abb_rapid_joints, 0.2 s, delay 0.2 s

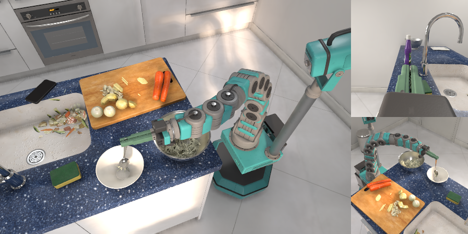R joints -36 3 7 20 -102 12 90, 729 170 1076, 100 -3 2, -3 -100 -6, 1. Torso joints 211. Camera 711 583 1695, -21 -57 -79, -94 35 0
MoveAbsJ [-35.7,2.7,6.8,19.7,-101.5,11.6,90.3], vmax, fine, tool0;
g_MoveTo 1.3;
Set_torso [211.3];

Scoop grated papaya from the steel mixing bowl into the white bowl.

MoveAbsJ [-33.6,1.5,9.5,20.3,-104.5,10.7,105.3], vmax, fine, tool0;
g_MoveTo 0.0;
